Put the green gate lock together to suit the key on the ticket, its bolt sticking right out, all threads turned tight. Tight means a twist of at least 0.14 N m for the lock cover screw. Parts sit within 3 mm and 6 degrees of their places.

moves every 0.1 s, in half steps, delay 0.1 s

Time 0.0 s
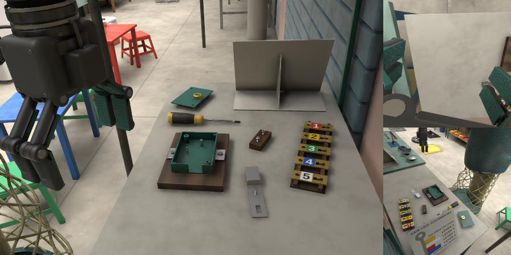C532 R463557330501600500546500589112e374420318

hold
B500500504
B500500514
B500500528
R503500504 B500500541
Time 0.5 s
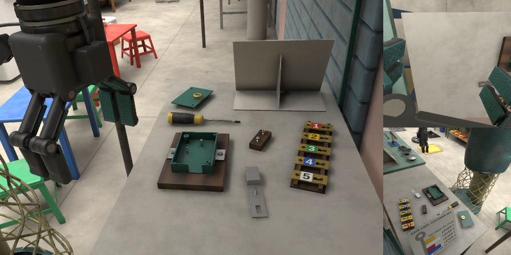C532 R465557334501600500544500590112e375420318

B500500552
R501500503 B500500561
R501500503 B500500568
B500500573
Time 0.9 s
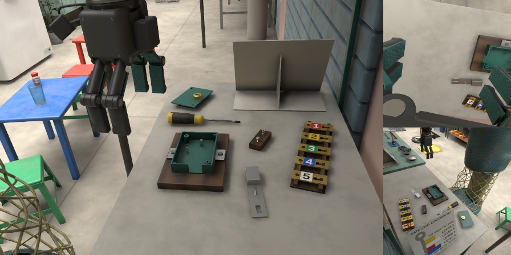C532 R476557359501600500528500596112e389420327

B500500573
B500500571
B500500567
B500500560
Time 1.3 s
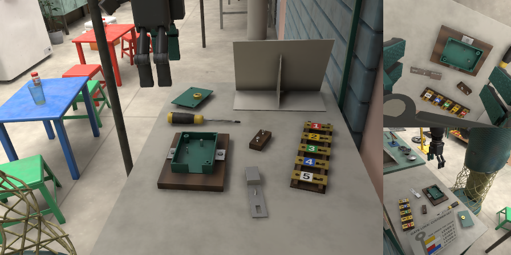C532 R484557398501600500504500600112e408420348

B500500551
B500500540
R499498497 B500500527
B500500513
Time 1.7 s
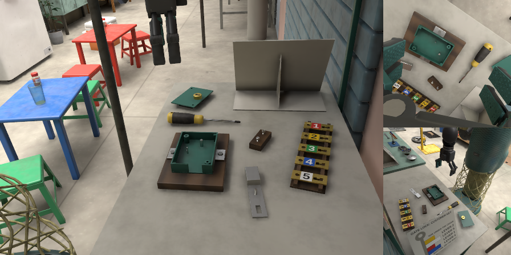C532 R484557417501600500492500600112e414420358

R500500496
hold
R498500499
hold
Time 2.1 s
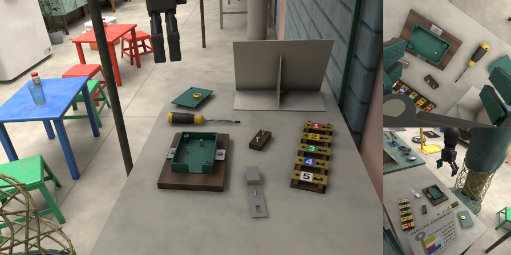C532 R483557418501600500491500600112e415420359

hold
hold
R512512484500486500494
R529528468500472500484
R548546448500456500500
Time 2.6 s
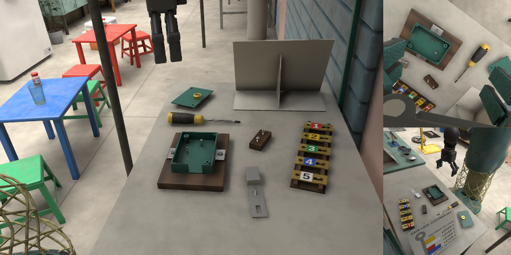C532 R485558416501600500483500599103e419422355

R561556432500442500485
R564562425502434501500
R565564423500432500486
R568566422500432500500e567578410
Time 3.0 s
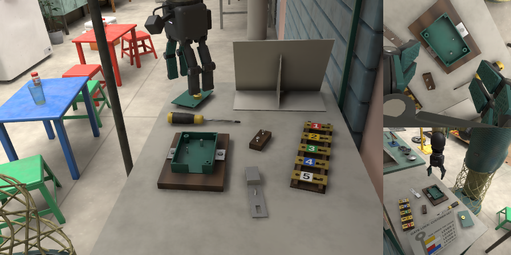C532 R496569403500600501448499585083e431432342

R569564425500434500485e560582411
R568564422501432498500e552582419
R568564422501432498487e545582424
R566566426499434497500e541584431
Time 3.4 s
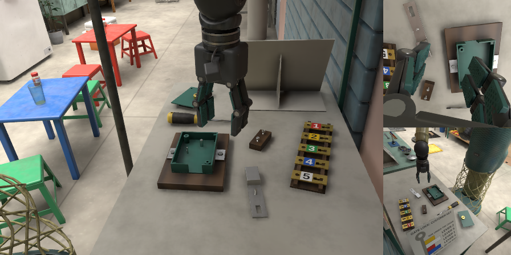C532 R511584385499600501412499548059e444450322

R560568434499440497496
R540568455500458500500
R520562478500480500500
R507546495499492497500
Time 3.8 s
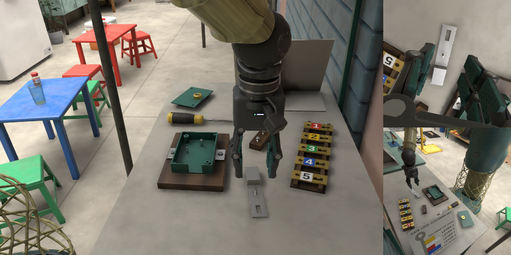C532 R523599370499600500400499507046e452468309

R501528503
R498512504
R499504502
hold
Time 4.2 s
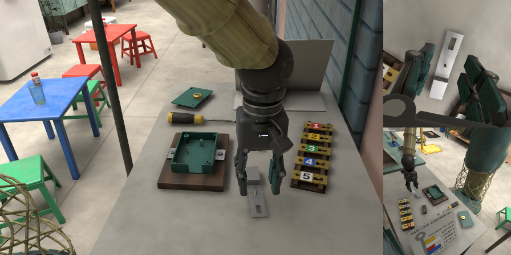C532 R524606370500600500400500503046e454471311

hold
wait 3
R499498502
hold
hold
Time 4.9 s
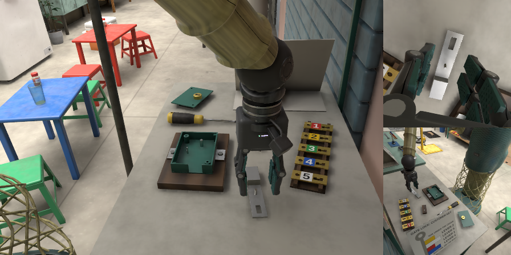C532 R524606370500600500400500503046e454471311

hold
R500516500500502500500
R497532501
R497534501e510520503
R498528499e509518500
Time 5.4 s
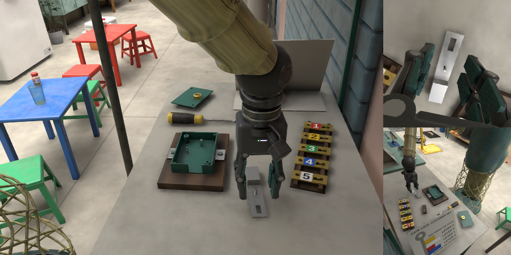C532 R524611370500600500400500504046e456474312

R498524499e508514502
R499518502
R501510503
hold
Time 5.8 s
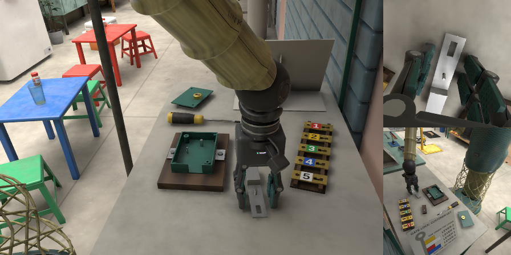C532 R523615370500600500400500504046e457476312

R500500500
R500500500500500500473
hold
hold
